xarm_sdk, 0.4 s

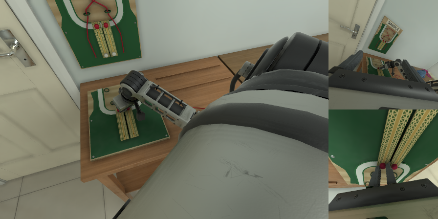R 463 -289 834, 44 -7 -90, 15 99 0, 16. L 398 93 1147, 55 -83 -7, -78 -54 32, 110. Base. Head -52 52. Camera 87 -59 1342, 38 -48 -79, -78 -62 0
right.set_servo_cartesian([462.9, -289.4, 833.9, -180.0, 26.4, 171.4])
right.set_gripper_position(121)
left.set_servo_cartesian([398.5, 93.3, 1147.0, 102.1, -70.6, 22.0])
left.set_gripper_position(850)
base.move(0.0, 0.0, 0.0)
head.move(-51.7, 52.0)

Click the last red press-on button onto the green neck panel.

right.set_servo_cartesian([463.1, -289.5, 836.0, -180.0, 26.3, 171.4])
right.set_gripper_position(213)
left.set_servo_cartesian([398.5, 93.3, 1146.9, 102.1, -70.6, 22.0])
base.move(-0.1, 0.0, 0.0)
head.move(-51.6, 51.9)
